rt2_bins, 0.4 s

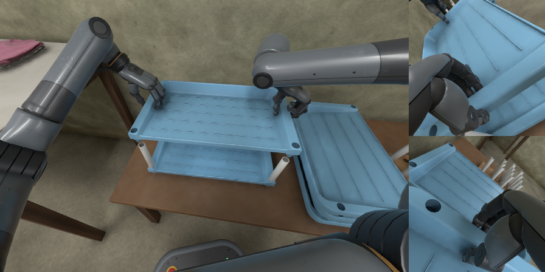R 485 -353 757, 1 0 -100, -30 -95 0, 30, tips 16 20 124, 25 66 125, 6 66 124, -14 42 57. L 609 97 758, 2 -1 -100, 30 96 0, 30, tips 16 -26 123, 26 -72 124, 6 -72 124, -15 -72 121. Base. Head -10 50. Camera 126 -14 1126, 63 -11 -77, -18 -98 0

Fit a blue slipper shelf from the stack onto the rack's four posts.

0 128 128 118 128 128 128 214 128 128 128 128 128 128 128 128 128 128 128 128 127 128 118 128 126 127 215 128 128 128 128 128 128 128 128 128 128 128 128 128 128 128 128 128
